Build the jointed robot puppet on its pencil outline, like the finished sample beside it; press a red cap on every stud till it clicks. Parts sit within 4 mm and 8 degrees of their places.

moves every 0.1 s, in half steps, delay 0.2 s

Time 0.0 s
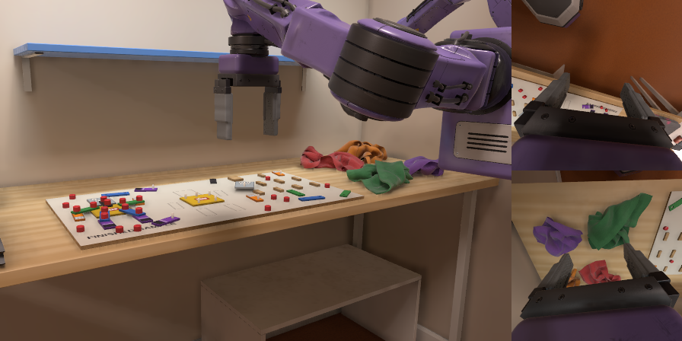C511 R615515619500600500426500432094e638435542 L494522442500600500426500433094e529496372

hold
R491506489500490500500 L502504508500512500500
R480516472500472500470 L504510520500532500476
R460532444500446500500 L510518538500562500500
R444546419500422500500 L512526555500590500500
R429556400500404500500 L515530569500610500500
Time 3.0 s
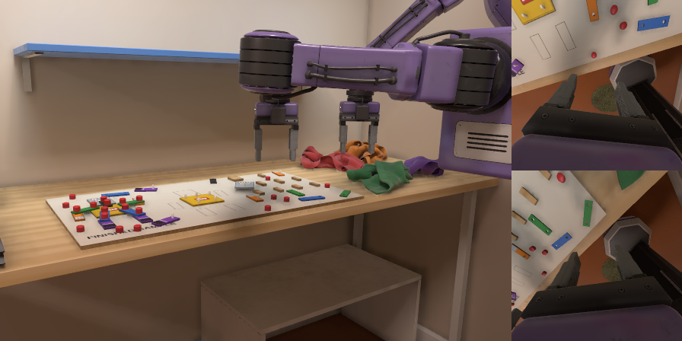C511 R564545546500600499600500497064e628437531 L509545513500600499600500508070e502492429

hold
B500500501
B500500506
L500500500 B500500516
B500500528
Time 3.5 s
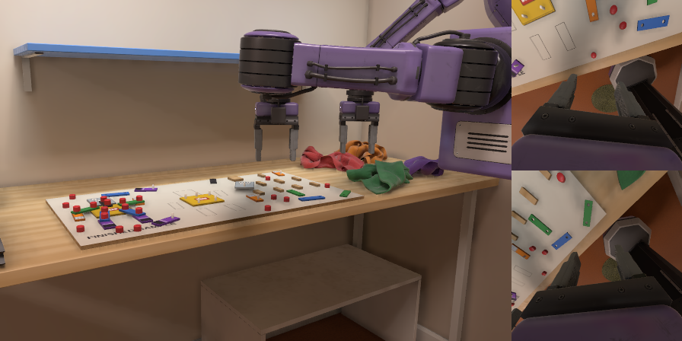C511 R564545546500600499600500498064e628437531 L509545513500600500600500508070e502492429

L498500496 B500500539
R498498496 B500500549
B500500558
B500500566
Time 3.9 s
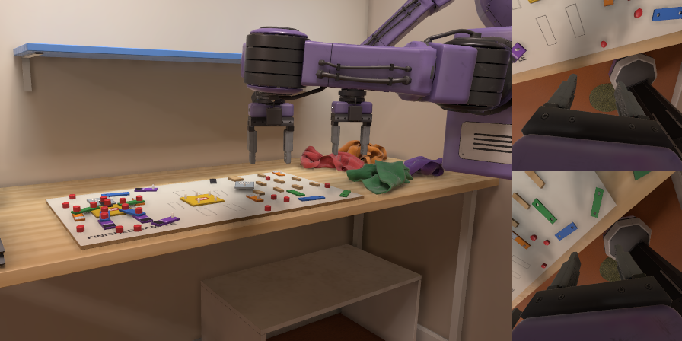C511 R557545540500600499600500506064e622437531 L505545502500600499599500516070e504492420

R499500498 B500500572
L501500497 B500500576
R499500498 B500500580
B500500582
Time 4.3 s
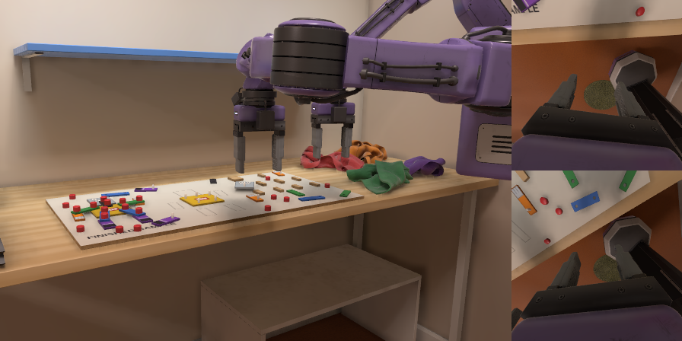C511 R542545523500600499597500526064e609437528 L498545476500600500594500535070e513492397

L498500501 B498500588
B497500588
R503498496501498502500 B497500584
B499500578
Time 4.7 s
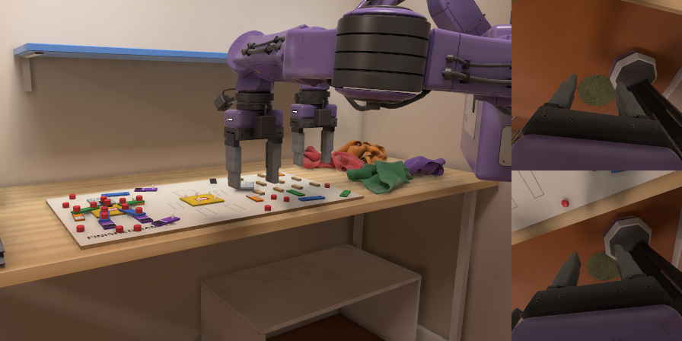C511 R528545501501600499588500547064e593437521 L497545445501600500583500556070e529492372

B500500572
B501500563
B501500554
R501500502500502500500 L501500502 B501500544
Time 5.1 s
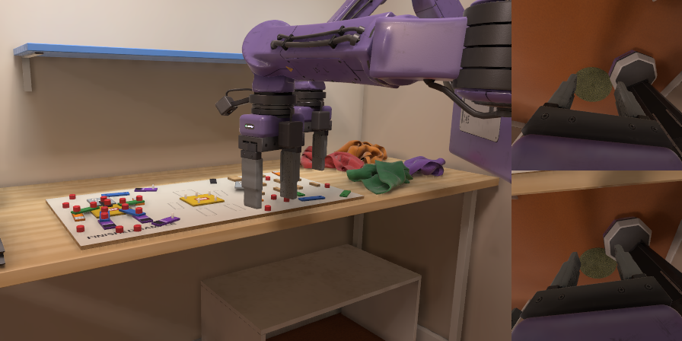C511 R522545477500600500575500566064e581437510 L504544416500600500569500573070e552492351

B501500534
B501500522
L497500504 B501500510
R500500504 L497500504 B503500498
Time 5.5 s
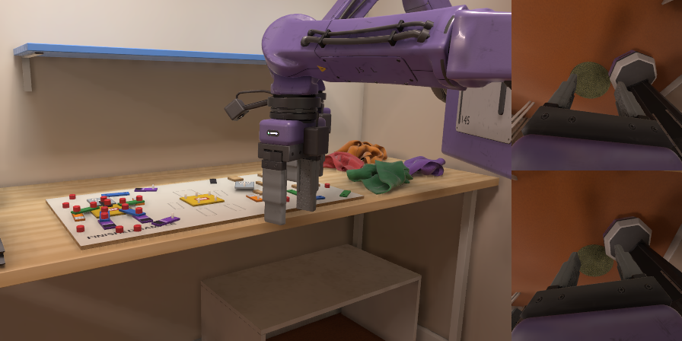C511 R521545464500600500567500574064e574437503 L510545400500600500559500580070e567492341

B508500486
B516500474
L495502503 B523499463
L493502504 B529499453
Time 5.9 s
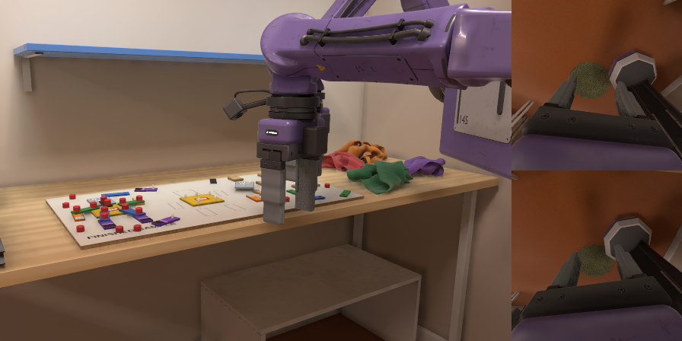C511 R520544465500600500568500573064e572437502 L508544402500600500560500580070e567492341

L494502506 B534498444
R499500503 B540498437
R500500504 B544497429
B547497424
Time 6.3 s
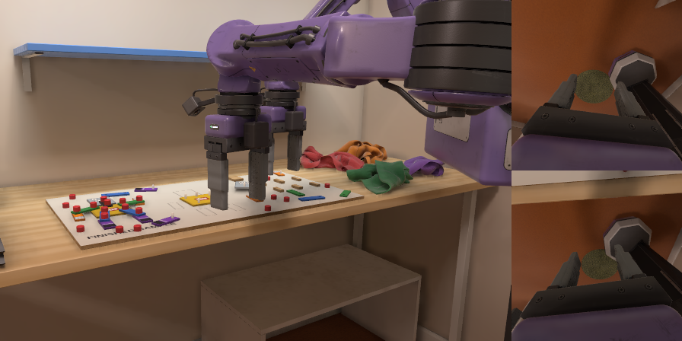C511 R508545481500600500578500563064e567437510 L488545421500600500571500571070e541492350

B550496419
B553496416
L500500504 B553496416
B552496418
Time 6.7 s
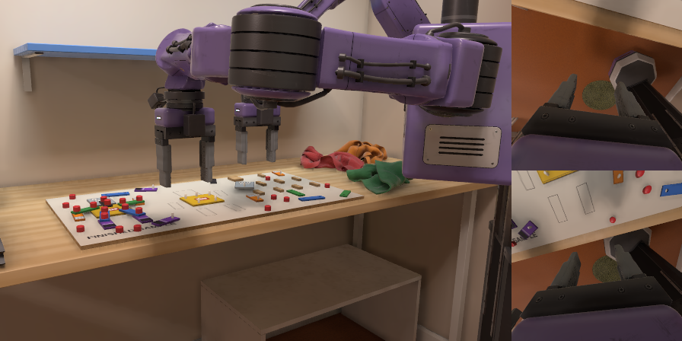C511 R497544509500600500590500545064e560437524 L463544454500600500584500554070e501492373

B550496419
B547496423
B544497430
B540497438
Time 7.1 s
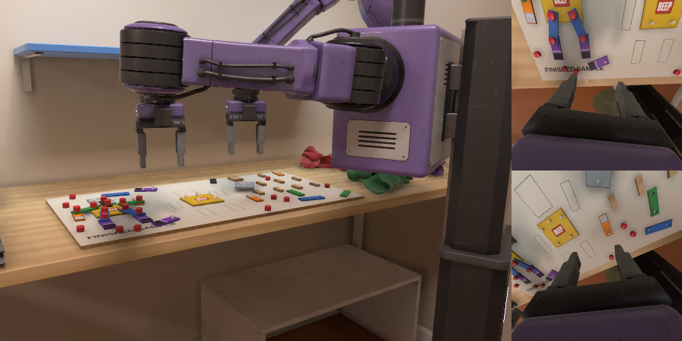C511 R491545542500600500598500522064e556437541 L445545497501600500595500532070e463492409

L501498497 B536498445
R501498497 B530498454
B523498465
L502498495 B516499475
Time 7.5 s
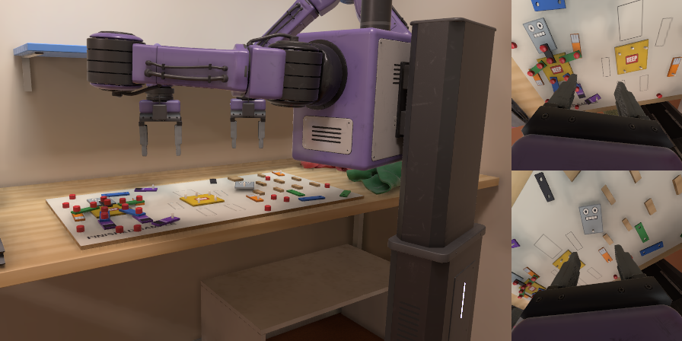C511 R492545567500600500600500504064e557437555 L439545530500600499599500515070e439492443

R502498495 B509499487
L501498493
R499498494
hold
